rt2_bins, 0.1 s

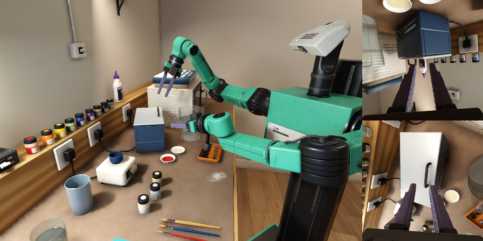R 348 -534 252, 37 -17 -91, -83 38 -40, 26. L 383 -349 164, 18 -94 -29, 98 19 0, 26. Camera 790 329 483, -50 -79 -36, -85 53 0

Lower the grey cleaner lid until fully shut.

1 128 128 128 128 128 128 172 128 128 128 128 128 128 171
